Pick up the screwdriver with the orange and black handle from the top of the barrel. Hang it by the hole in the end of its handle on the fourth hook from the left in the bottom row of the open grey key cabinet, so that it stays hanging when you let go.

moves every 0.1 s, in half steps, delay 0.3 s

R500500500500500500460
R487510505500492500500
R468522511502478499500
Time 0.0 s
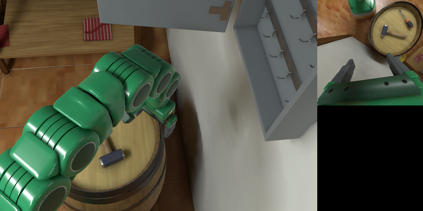C560 R505719360499600500422500562094e466632308

R443540518504456499500
R420556526506434500500
R414560532507420497500
R415560530509416494500
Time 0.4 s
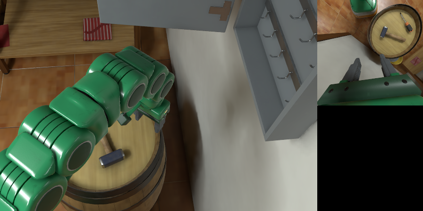C560 R498724362500600501412499548054e463634309

R420554527509416494500
R424552526509416494500
R429550528508416493500
R432552525507416491500
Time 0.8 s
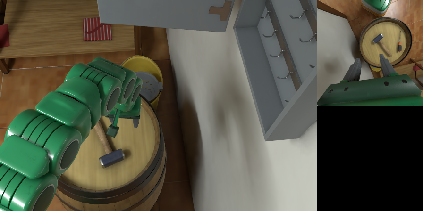C560 R482736368501600506400501496054e458636309

R435550526509416490500
R437550525508416488500
R439552524508418488500
R439552524507416486500
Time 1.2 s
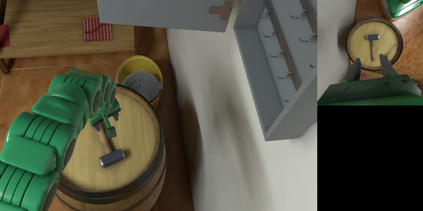C560 R465749374501599513427509432054e456642312

R439550526507416484500
R439550526507418484500
R439552526509418484500
R441556526508418482500
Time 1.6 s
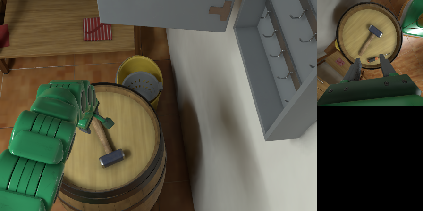C560 R453759379501598518475518405054e455647315

R442556527507418480500
R441560530508418477500
R440566533508420477500
R439570531506420476500
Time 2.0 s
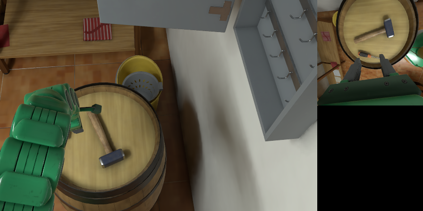C560 R438773385501597524545521413054e449656326

R439578535507420475500
R440588539507422475500
R446590539506432478500
R458588536504450483500
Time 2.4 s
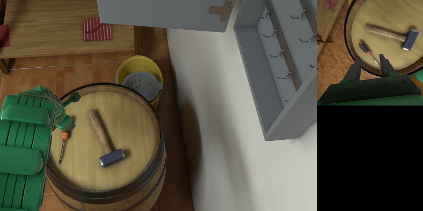C560 R426786391502596529585514449054e440664335

R475572529504470490500
R491552521
R501528513502498499500
R502510506
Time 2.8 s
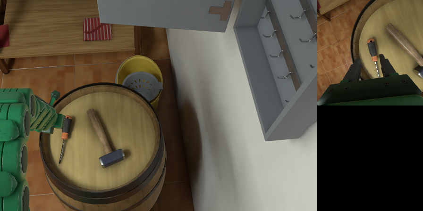C560 R416805399502594533600501492054e423678349

hold
hold
hold
R502502499
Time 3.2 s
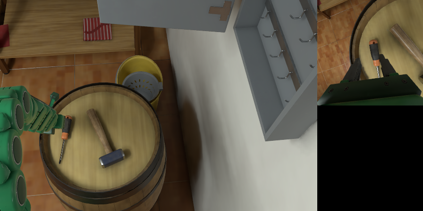C560 R415810401502594534600500495054e417684353

R511516500
R518530502
R519540505
R516546509
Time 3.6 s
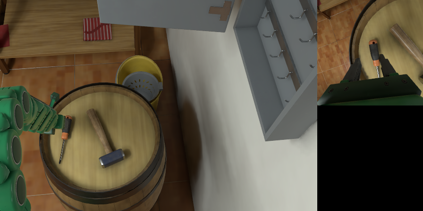C560 R415811401502594534600500494054e417684353

R511546511
R505544513
R501534513
R501520508
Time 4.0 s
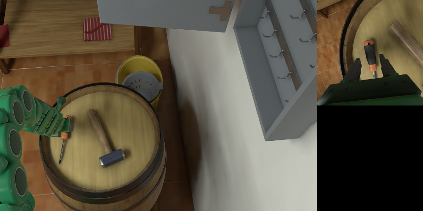C560 R419820403502594534600500494054e415692358

R500506504
R499500503
hold
hold
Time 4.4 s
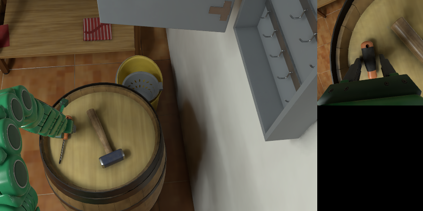C560 R420826405502594534600500494054e412699361

hold
hold
R500500500500500500460
R500500500500500500460
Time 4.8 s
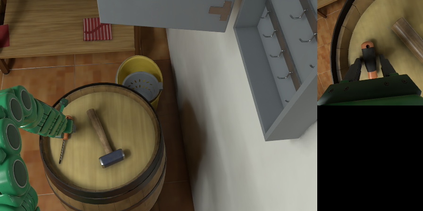C560 R420826405502594534600500494054e412699361

R500498500500500500460
R500498500500500500467
hold
hold
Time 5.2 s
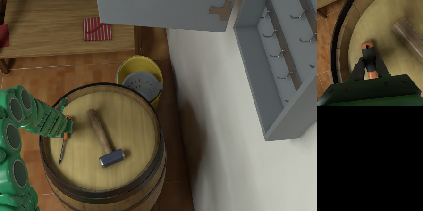C560 R420826405502594534600500494033e412699361

hold
hold
R502480499
R502456499
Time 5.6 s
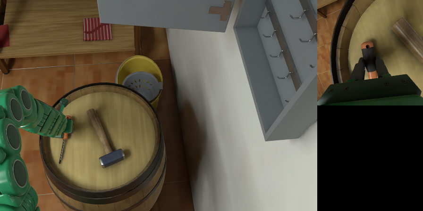C560 R420826405502594534600500494033e412699361

R504426494500502500500
R510404487499506496500
R522390478496516491500
R529384471497526488500e515410436
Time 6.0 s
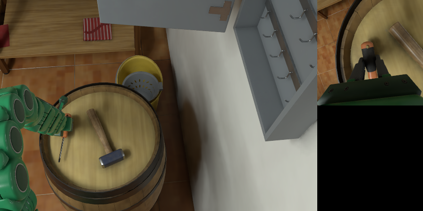C560 R420817404502594535600500494033e417691358

R537386464499532486500e494414431
R544388459497532482500
R550390458499534481500
R554392457501536480500
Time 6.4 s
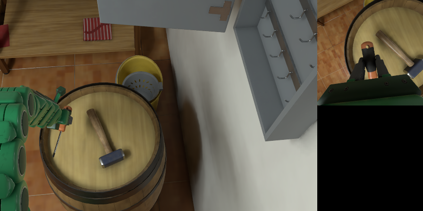C560 R425796400512594533598494481033e423676348

R558392457503536480500
R562396456503536480500
R566394454504538479500
R568394454507538475500
